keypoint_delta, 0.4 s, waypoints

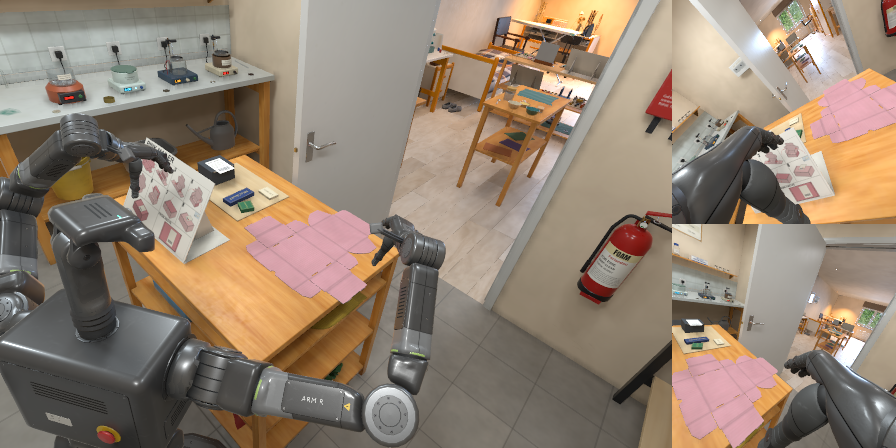R 186 619 754, -30 86 41, 25 -34 91, 96, tips 15 -12 123, 21 106 124, 4 106 125, -13 107 122, -28 104 102. L -424 577 874, 8 98 15, -44 17 -88, 96, tips 15 12 123, 21 -106 124, 4 -106 125, -13 -107 122, -28 -104 102. Base. Camera 1807, 7 60 79, 99 -11 0

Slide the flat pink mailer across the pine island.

R567607562465484503481492501 L500501501 B500500500
